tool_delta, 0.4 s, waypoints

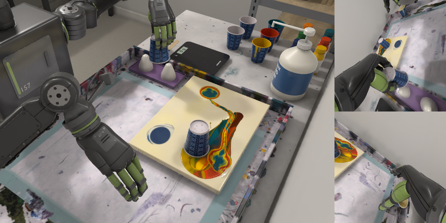R -90 554 378, 0 100 0, 84 0 -54, 96, tips 15 -12 123, 21 106 124, 4 106 125, -13 107 122, -28 104 102. L -22 539 905, 2 100 1, -27 0 96, 44, tips 16 -15 125, 21 -73 126, 5 -75 125, -12 -69 122, -28 -72 109. Base. Camera 738, 1 69 72, 100 -2 0

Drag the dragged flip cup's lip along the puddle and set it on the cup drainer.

R500499500 L522609530500501506485t500492499i500504499m500503499r500500500l500500500 B500500500
